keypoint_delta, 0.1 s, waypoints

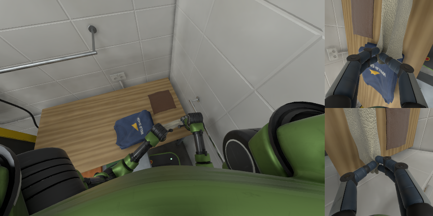R 165 815 321, -20 79 58, -25 -61 75, 0, tips 0 -14 143, 12 1 147, -12 2 146. L -22 816 257, -10 77 63, 25 64 -73, 0, tips 0 9 145, 12 -7 148, -12 -9 146. Base. Head -8 62. Camera 1806, 0 88 47, 100 0 0

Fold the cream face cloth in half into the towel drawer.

R492494464494490513495488511t500512495i500489493m500489494 L490495465496490511497488510t500484492i500516492m500511495 B500500500
